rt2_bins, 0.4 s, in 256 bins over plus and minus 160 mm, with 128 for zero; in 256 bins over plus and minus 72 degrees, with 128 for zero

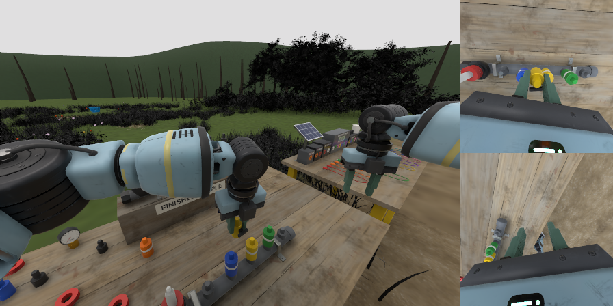R 602 -382 230, 0 -1 -100, -32 -95 1, 45. L 523 -19 172, 13 6 -99, 41 -91 0, 25. Base. Camera 217 0 501, 93 0 -37, 0 -100 0

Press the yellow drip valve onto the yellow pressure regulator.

0 128 128 128 128 128 128 151 127 99 124 128 128 122 255 128 128 128
